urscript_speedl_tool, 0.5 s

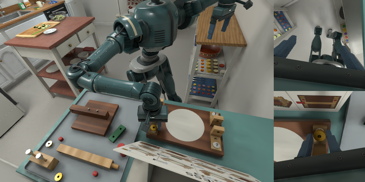R 21 535 311, 3 100 -1, -99 3 10, 34. L 381 327 710, 0 100 0, -81 0 -59, 110. Base. Camera 613, -7 70 71, 100 10 0

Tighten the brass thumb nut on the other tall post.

speedl(in_tool([0.001, 0.000, 0.000, 0.00, 0.00, -0.02]), a=5) # right
rq_move(208) # right
speedl(in_tool([0.000, 0.000, 0.000, 0.00, 0.00, 0.00]), a=5) # left
rq_move(0) # left
set_base([0.000, 0.000, 0.000])
